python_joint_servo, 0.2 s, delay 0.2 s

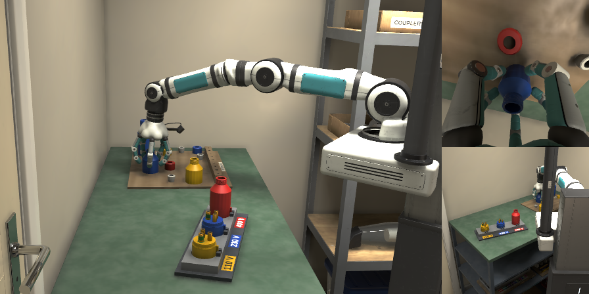R joints -10 77 31 0 65 -81, 828 131 53, 11 2 -99, -1 100 2, 63, tips 0 -40 146, 38 -12 147, 23 31 147, -23 32 147, -38 -13 147. Torso joints 728. Base. Camera -265 1391 581, 51 -81 -27, -84 -55 4
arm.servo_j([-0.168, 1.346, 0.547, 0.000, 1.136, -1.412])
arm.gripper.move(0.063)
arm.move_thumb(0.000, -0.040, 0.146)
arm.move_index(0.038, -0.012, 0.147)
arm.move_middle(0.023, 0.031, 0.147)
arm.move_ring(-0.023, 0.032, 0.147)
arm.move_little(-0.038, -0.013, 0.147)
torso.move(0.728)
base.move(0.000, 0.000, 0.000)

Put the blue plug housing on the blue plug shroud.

arm.servo_j([-0.168, 1.351, 0.547, 0.000, 1.130, -1.412])
arm.gripper.move(0.040)
arm.move_thumb(0.000, -0.028, 0.144)
arm.move_index(0.022, -0.008, 0.142)
arm.move_middle(0.013, 0.017, 0.142)
arm.move_ring(-0.012, 0.018, 0.142)
arm.move_little(-0.022, -0.007, 0.142)
